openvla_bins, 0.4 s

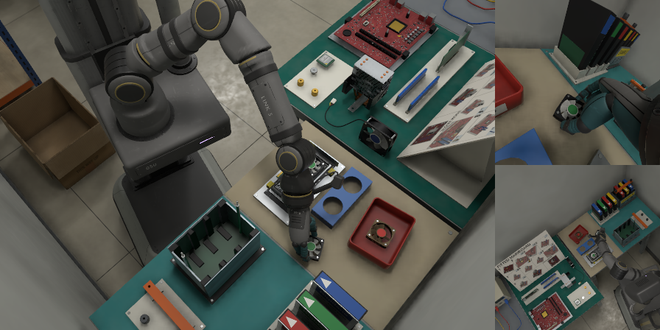R 137 176 942, 35 56 75, -33 83 -46, 30, tips 13 10 105, 13 68 106, 6 36 61. Base. Camera 924, -3 -49 -87

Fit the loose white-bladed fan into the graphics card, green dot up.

128 125 121 128 128 128 44 128 131 127 128 126 127 128 128 126 128 128 128
